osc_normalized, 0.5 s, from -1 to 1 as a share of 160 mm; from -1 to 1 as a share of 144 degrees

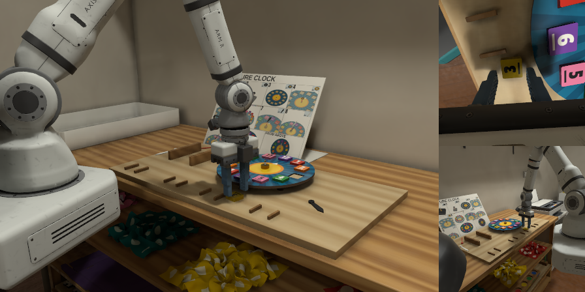R 376 -279 847, 0 0 -100, 90 -44 0, 42. Base. Camera -443 -612 1201, 88 40 -27, 41 -91 -3

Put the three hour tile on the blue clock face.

[0.001, 0.000, -0.059, 0.000, 0.000, 0.000, 0.62, 0.000, 0.000, 0.000]
